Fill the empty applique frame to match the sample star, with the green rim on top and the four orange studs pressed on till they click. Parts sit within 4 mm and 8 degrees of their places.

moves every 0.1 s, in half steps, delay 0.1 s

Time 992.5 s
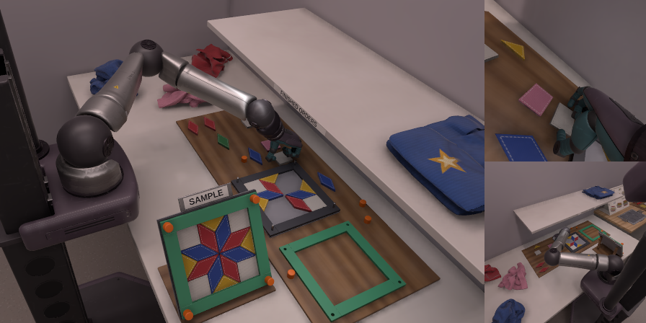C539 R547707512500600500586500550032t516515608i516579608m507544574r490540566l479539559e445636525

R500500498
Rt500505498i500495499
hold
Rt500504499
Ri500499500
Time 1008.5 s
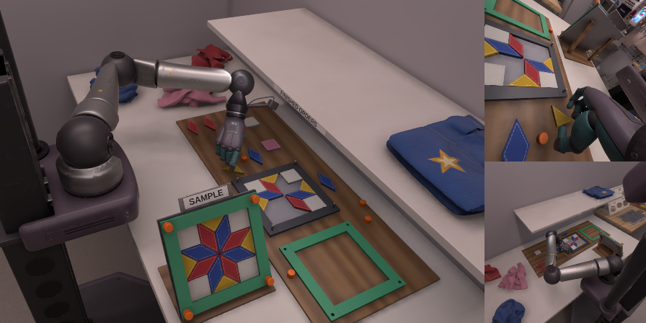C539 R509703497500600500481500402023t517520606i517573608m507543574r490540566l478539559e424648528

hold
hold
R498502498500502500500
R498506498500504500500
R499516496500506500500e506518499
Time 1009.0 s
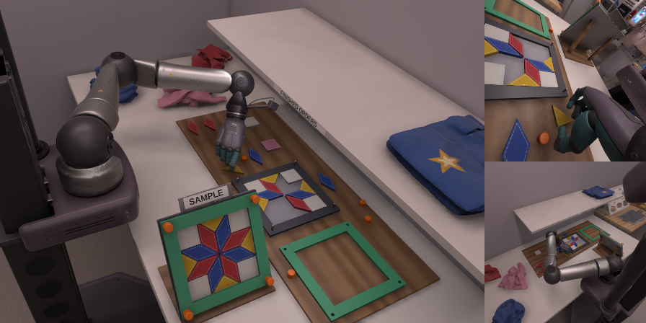C539 R509703497500600500480500402023t517520606i517573608m507543574r490540566l478539559e424648528

R499524496500506500500e506520499
R499524496
R500518498
R500508498
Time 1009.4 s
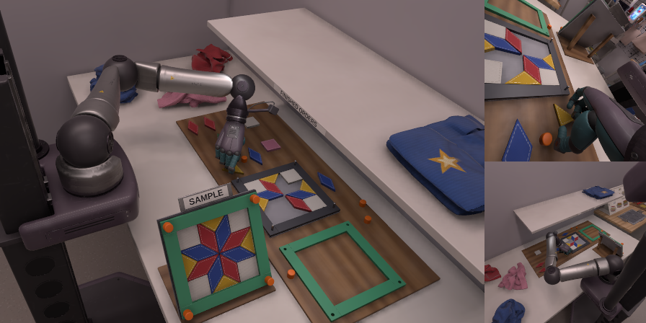C539 R509707496500600500477500403023t517520606i517573608m507543574r490540566l478539559e425651528

hold
hold
Rt500504500i500495500
hold
